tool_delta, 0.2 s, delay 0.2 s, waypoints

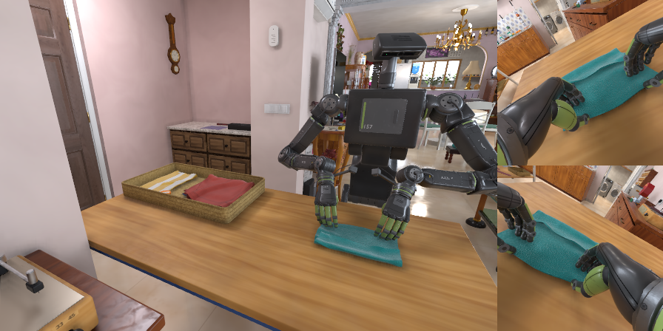R 309 476 793, 19 96 -20, -40 -11 -91, 25, tips 15 27 124, 21 67 125, 4 67 125, -12 68 121, -28 70 109. L 439 476 728, -28 96 3, 49 11 86, 25, tips 15 -27 124, 21 -67 125, 4 -67 125, -12 -68 122, -28 -69 109. Base. Camera 1295, 0 31 95, 100 1 0

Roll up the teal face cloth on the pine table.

R499500502500500500501t500500500i500500500m500500500r500500500l500500500 L499500502501499500501t499501500i500501500m500500500r500500500l500501500
